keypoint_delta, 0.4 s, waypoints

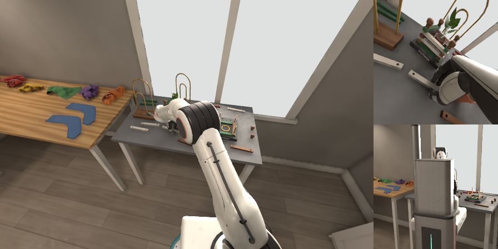R -87 768 724, 0 100 -1, 42 1 91, 25, tips 22 43 176, 30 90 178, 6 90 178, -18 90 173, -39 94 155. Base. Camera 791, 0 70 71, 100 0 0

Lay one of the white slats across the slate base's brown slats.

R500503499504500509497500494t500510499i500500500m500491496 B500500500
